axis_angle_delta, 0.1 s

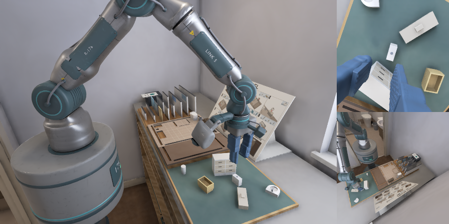R 594 -120 118, 0 2 -100, -92 -38 0, 31. Base. Camera 345 -673 562, 6 91 -41, 99 -9 -7

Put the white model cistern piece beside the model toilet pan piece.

position: 0.0 -1.3 -3.7; rotation: -0.68 -0.24 0.70 0.7
base: 0.0 0.0 0.0
